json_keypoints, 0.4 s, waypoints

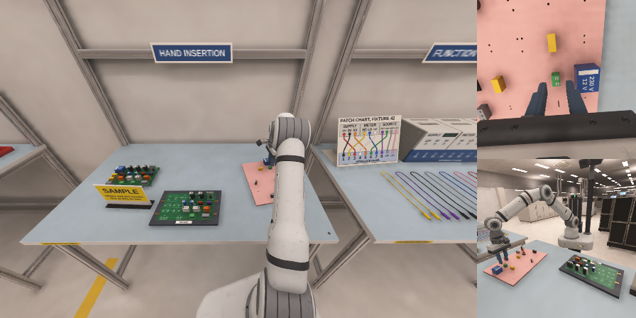R 652 -283 60, 0 0 -100, 100 -10 0, 28. Base. Head -17 38. Camera 6 124 658, 75 -24 -61, -30 -95 0
{"arm": {"points": [651.3, -282.2, 179.6, 627.7, -280.2, 59.5, 675.9, -284.8, 59.8]}, "base": [0.0, 0.0, 0.000], "head": [-0.304, 0.660]}

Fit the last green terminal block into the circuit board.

{"arm": {"points": [650.5, -281.1, 147.4, 627.1, -279.1, 27.2, 675.3, -283.8, 27.5]}}
